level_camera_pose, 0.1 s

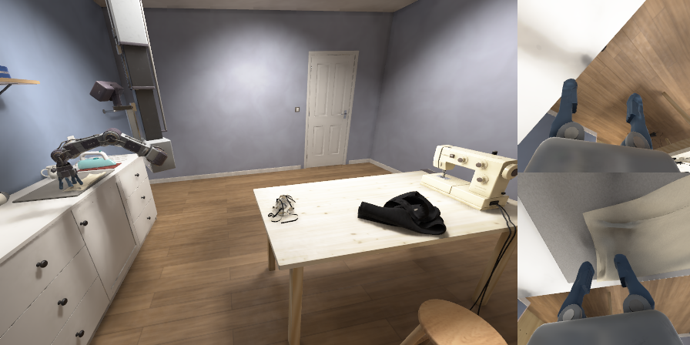R -1261 503 1241, 0 100 3, -26 -3 96, 30. L -1092 442 1065, 0 100 0, 79 0 62, 72. Base. Camera 675, -1 36 93, 100 4 0
R185626560500600503474497596030 L227611516500600500579500562072 B500500500

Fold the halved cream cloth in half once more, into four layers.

R185632560499600503480497598030
